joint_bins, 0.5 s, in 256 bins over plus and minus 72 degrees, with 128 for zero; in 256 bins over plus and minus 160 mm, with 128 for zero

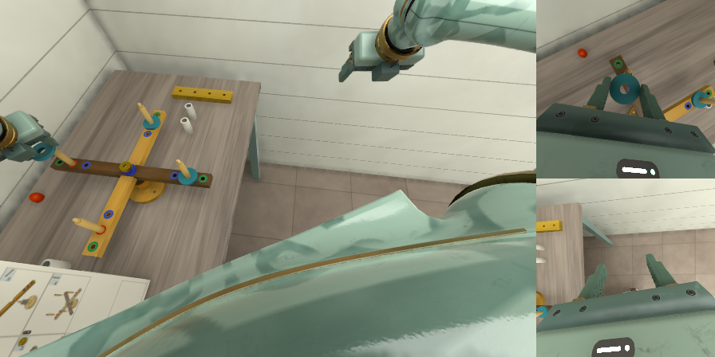R joints 79 83 -76 134 90 -98 -77, 412 -380 317, 47 -17 -86, -35 -94 -1, 68. L joints 65 51 -68 91 73 -88 -94, 586 353 218, 47 17 -87, 34 -94 0, 49. Torso joints 420. Base. Camera 99 -25 638, 43 -18 -88, -39 -92 0

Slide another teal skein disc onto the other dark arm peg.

128 128 128 128 128 128 128 159 129 120 128 110 125 135 117 91 128 128 128 128
